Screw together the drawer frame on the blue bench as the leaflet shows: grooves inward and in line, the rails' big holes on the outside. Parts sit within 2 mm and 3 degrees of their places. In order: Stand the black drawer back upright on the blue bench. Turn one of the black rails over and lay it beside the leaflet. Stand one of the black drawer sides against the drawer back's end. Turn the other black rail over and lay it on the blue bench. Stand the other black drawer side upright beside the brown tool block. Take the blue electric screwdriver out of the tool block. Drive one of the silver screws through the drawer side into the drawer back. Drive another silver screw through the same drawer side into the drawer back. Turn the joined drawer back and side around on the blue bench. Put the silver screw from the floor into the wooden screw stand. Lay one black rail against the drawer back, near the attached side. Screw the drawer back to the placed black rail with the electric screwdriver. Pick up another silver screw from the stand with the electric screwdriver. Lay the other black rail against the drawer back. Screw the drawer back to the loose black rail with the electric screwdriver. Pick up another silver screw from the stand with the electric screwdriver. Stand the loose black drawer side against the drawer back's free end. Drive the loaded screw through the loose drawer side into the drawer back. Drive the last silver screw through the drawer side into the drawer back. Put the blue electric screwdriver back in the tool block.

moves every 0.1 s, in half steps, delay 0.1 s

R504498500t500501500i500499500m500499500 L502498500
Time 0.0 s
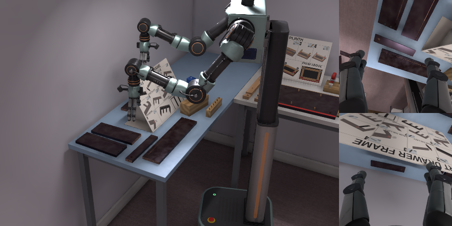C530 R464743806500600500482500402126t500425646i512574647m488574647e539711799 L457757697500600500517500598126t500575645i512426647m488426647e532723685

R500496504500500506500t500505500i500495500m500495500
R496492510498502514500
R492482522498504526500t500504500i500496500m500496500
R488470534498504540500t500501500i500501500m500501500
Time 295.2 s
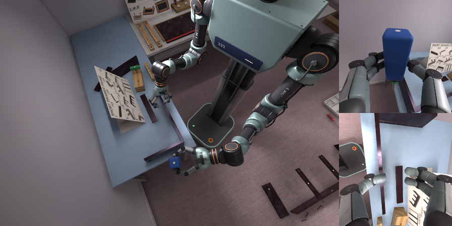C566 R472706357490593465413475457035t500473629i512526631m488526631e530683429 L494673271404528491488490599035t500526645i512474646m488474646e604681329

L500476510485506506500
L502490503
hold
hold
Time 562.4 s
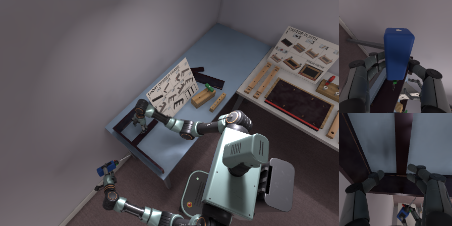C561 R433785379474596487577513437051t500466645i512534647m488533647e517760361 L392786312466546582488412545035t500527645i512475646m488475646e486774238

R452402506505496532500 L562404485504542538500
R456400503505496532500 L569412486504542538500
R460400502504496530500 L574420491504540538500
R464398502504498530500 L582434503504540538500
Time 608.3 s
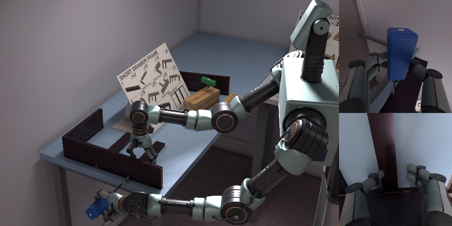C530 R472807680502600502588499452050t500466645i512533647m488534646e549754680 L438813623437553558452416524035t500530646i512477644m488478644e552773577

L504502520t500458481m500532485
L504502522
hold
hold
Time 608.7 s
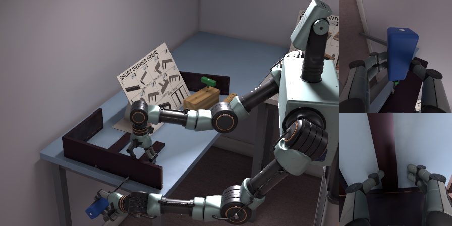C530 R472807680502600502588499452050t500466645i512533647m488534646e549754680 L438813623438553558451416524035t500530647i512478643m488478643e552773578

hold
hold
hold
hold
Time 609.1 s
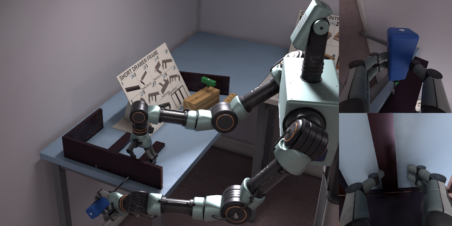C530 R472807680502600502588499452050t500466645i512533647m488534646e549754680 L438813624438553558451416524035t500530647i512478643m488478643e552773578

Rt500496502
hold
hold
Rt500496503
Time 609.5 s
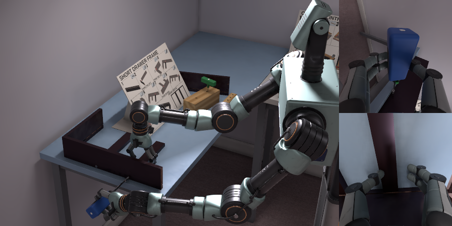C530 R472807680502600502588499452050t500466645i512533647m488534646e549754680 L439813624438553558451416525035t500531647i512478643m488479643e552773578

L500500512
hold
hold
hold
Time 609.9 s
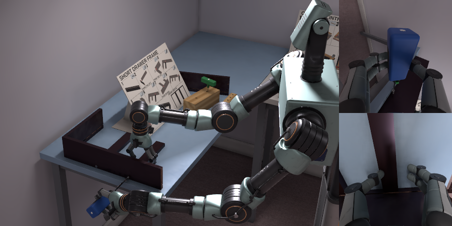C530 R472807680502600501588499452050t500466645i512533647m488534646e549754680 L439813625439554558450417525035t500531647i512478643m488479643e552773578

Rt500496504
hold
hold
hold
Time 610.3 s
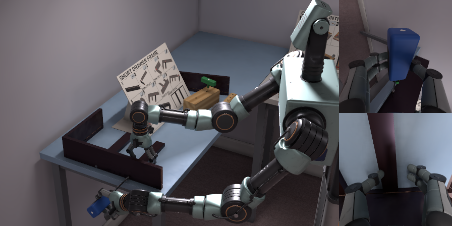C530 R472807680502600501588499452050t500466645i512533647m488534646e549754680 L439813625439554558450417525035t500531647i512479643m488479643e552773579

hold
hold
L496500502504500506500t500456479i500529487m500530486
hold
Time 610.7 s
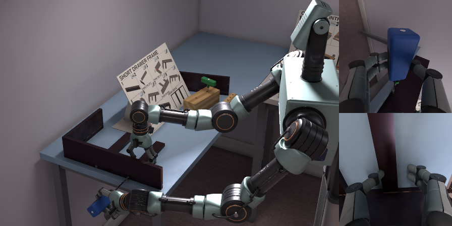C530 R472807680502600501588499452050t500466645i512533647m488534646e549754679 L439813626439554558450417525035t500531647i512479643m488479643e552773579

hold
L494500502
hold
hold
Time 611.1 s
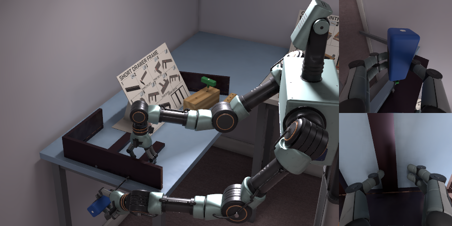C530 R472807680502600501588499452050t500466645i512533647m488534646e549754679 L439813626439553559451416524035t500531647i512479643m488479643e552773579

hold
hold
hold
hold
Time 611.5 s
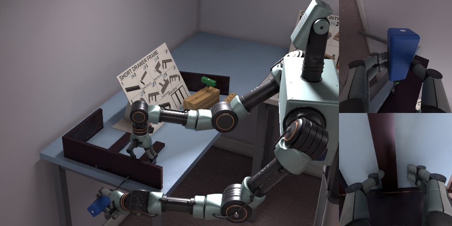C530 R472807680502600501588499452050t500466645i512533647m488534646e549754679 L439813626439553559451416524035t500531647i512479643m488479643e552773579

hold
Rt500495503
hold
hold
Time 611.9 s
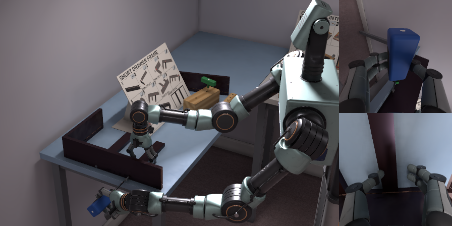C530 R472807680502600501588499452050t500466645i512533647m488534646e549754679 L439813626439553559451416524035t500531647i512479643m488479643e552773579

hold
hold
hold
L496502502
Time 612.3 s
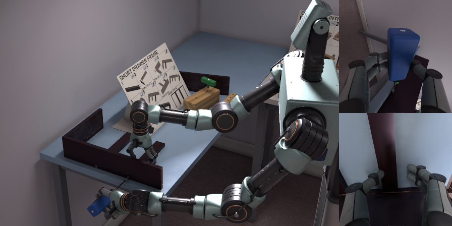C530 R472807680502600501588499452050t500466645i512533647m488534646e549754679 L439813626439553559451416524035t500531647i512479643m488479643e552773579

L498502508
L502502512
L504502518
L506502520
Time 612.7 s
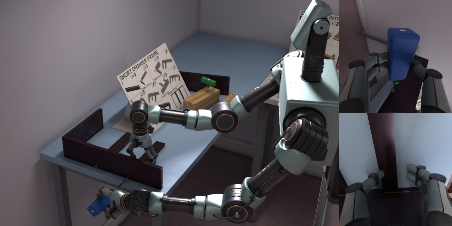C530 R472807680502600502588499452050t500466645i512533647m488534646e549754679 L440813626438552558452416524035t500531647i512479643m488479643e553774579

L506502520502500500500
L506504522
hold
Lt500455476i500526492m500526492
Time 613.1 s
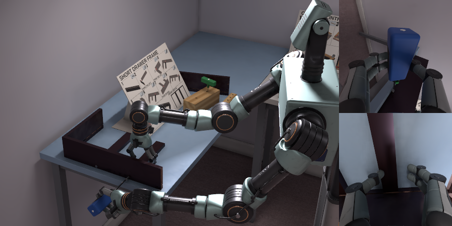C530 R472807680502600502588499452050t500466645i512533647m488534646e549754679 L440813626437552558452416524035t500531647i512479643m488479643e554774580

hold
L506504524
hold
Rt500495502
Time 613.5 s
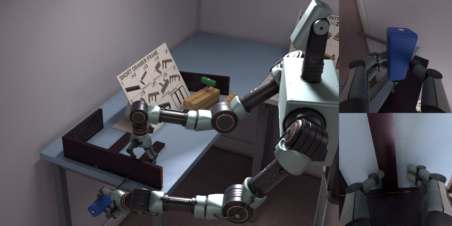C530 R472807680502600502588499452050t500466645i512533647m488534646e549754680 L440813627438553557451416524036t500529646i512476644m488477644e554774580

hold
hold
hold
L506502520
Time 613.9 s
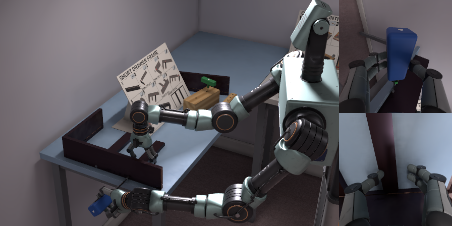C530 R472807681502600502587499451050t500466644i512533647m488534646e549754680 L440813627438553558451416525036t500529646i512476644m488477644e554774580

Rt500495504
L506504522
Rt500496504
hold
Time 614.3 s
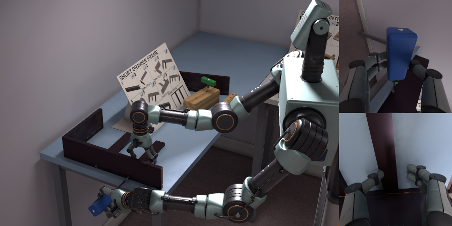C530 R472807681502600502587499451050t500466645i512533647m488534646e549754680 L440813627438553557451416525036t500529646i512476644m488477644e554774580

L506502522
hold
L506504522
hold
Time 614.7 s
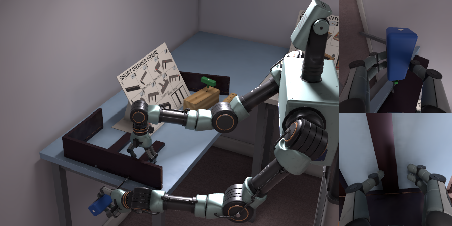C530 R472807681502600502587499451050t500466645i512533647m488534646e549754680 L440813627438553557451416525036t500529646i512476644m488477644e554774580

R522560492492496480500
hold
L506502524
hold
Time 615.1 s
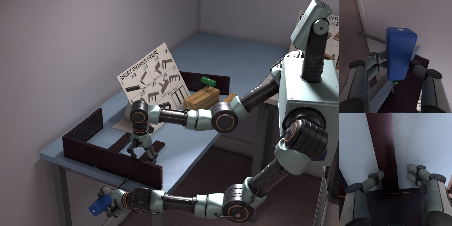C530 R472807681502600502587499451050t500466645i512533647m488534646e549754680 L440813627438553557451416525036t500529646i512476644m488477644e554774580

L506504522
L506504522
hold
hold
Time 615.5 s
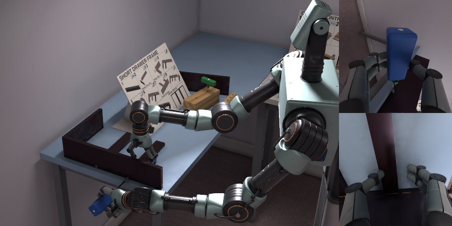C530 R472807681502600502587499451050t500466645i512533647m488534646e549754680 L440813628438553557451416525036t500529646i512476644m488477644e554774581

hold
L506502522
hold
L506504522
